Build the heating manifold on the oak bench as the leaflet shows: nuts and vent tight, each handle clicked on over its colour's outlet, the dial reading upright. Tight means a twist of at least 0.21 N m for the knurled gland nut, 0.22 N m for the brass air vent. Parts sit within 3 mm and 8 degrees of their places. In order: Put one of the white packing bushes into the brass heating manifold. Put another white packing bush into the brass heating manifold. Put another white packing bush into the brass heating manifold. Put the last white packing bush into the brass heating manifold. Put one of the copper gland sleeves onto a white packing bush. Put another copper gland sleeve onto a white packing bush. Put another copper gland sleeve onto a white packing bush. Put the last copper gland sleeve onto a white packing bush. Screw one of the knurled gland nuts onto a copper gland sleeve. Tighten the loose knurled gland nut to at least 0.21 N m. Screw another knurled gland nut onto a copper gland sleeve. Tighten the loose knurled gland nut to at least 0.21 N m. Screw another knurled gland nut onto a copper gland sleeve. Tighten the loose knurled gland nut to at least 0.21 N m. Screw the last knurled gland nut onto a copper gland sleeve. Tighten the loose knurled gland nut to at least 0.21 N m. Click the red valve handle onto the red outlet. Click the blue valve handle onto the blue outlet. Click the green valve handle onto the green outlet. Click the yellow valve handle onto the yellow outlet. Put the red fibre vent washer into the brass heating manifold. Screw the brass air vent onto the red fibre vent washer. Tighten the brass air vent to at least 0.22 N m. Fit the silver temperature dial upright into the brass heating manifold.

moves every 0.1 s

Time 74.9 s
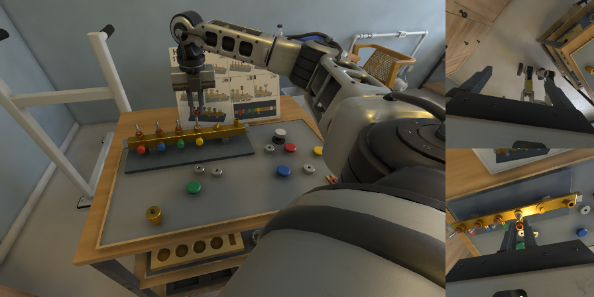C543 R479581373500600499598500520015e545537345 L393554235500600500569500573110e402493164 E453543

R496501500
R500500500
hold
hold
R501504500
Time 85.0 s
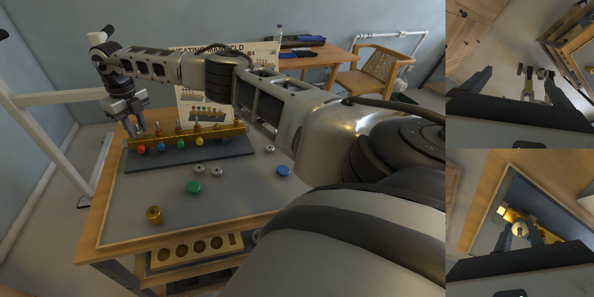C543 R435594365500600500553500585031e502539338 L393553235500600500569500573110e402493164 E453543

hold
R500501501500525500500
R500501501500550500500
R500501501500558500500
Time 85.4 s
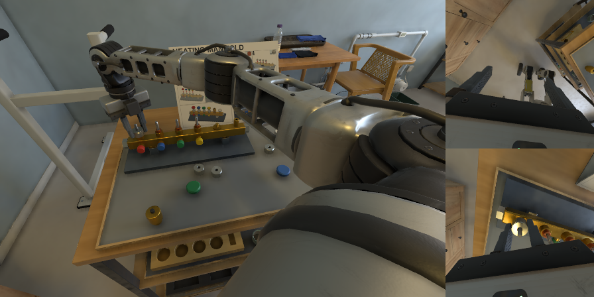C543 R435594365500600500580500560031e502539338 L393553235500600500569500573110e402493164 E453543

R500501501500559500500
R500501501500560500500
R500501500500560500500
R500501500500559500500
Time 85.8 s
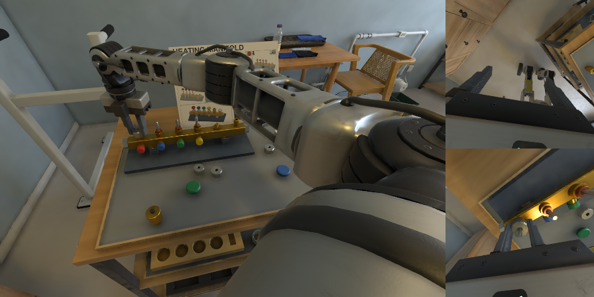C543 R435594365500600500597500475031e502539338 L393553235500600500569500573110e402493164 E453543

R500501500500559500500
R500501500500559500500
R500501500500559500500
R499501500500559500500
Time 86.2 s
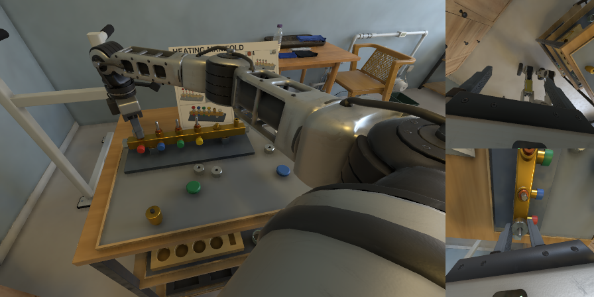C543 R435594364500600500541500409031e502540338 L393553235500600500569500573110e402493164 E453543

R499501500500558500500
R499501500500558500500
R499501500500559500500
R499501500500559500500
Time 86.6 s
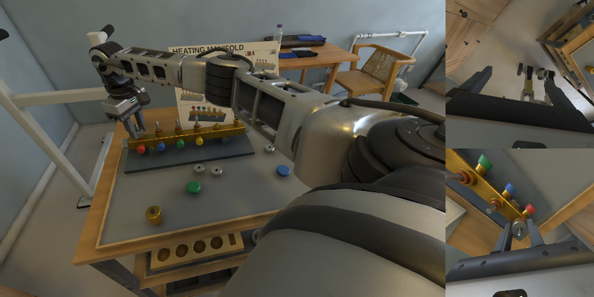C543 R435594364500600500455500411031e502541338 L393553235500600500569500573110e402493164 E453543

R499501501500558500500
R499501501500558500500
R499501501500559500500
R499501501500559500500
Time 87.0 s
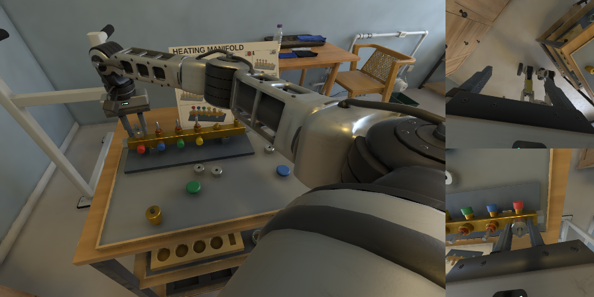C543 R435594364500600500402500479031e501541337 L393553235500600500569500573110e402493164 E453543

R499501501500559500500
R499501501500559500500
R499501501500558500500
R499501501500558500500
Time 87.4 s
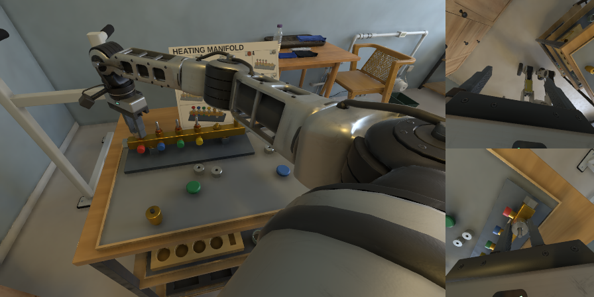C543 R435594364500600500423500563031e501542337 L393553235500600500569500573110e402493164 E453543

R499501501500559500500
R500501501500559500500
R500501501500555500500
R500501501500534500500
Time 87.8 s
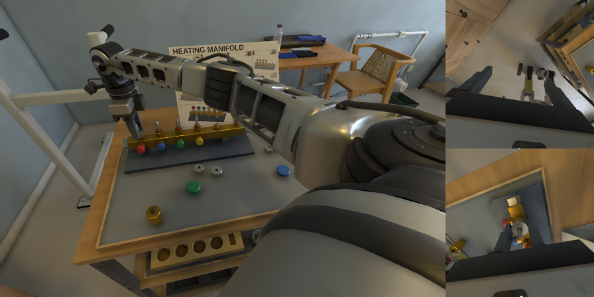C543 R435594364500600500499500600031e501543337 L393553235500600500569500573110e402493164 E453543

hold
hold
hold
R500502501500476500510
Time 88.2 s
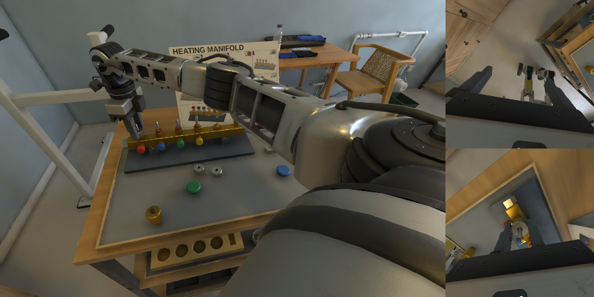C543 R435594364500600500509500600031e501543337 L393553235500600500569500573110e402493164 E453543

R500502501500451500509
R500502501500442500500
R500502501500441500500
R500502501500440500500
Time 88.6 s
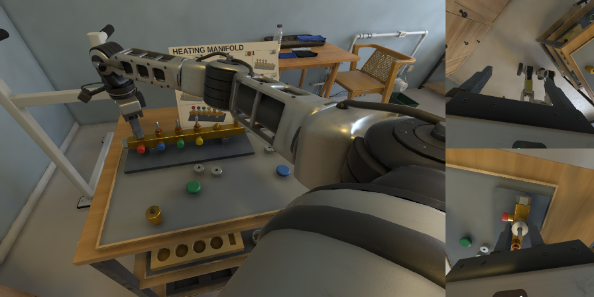C543 R435594364500600499435500576031e501542337 L393553235500600500569500573110e402493164 E453543

R500502501501440500500
R500500500500441500500
R500499500500442500500
R500500500500441500500
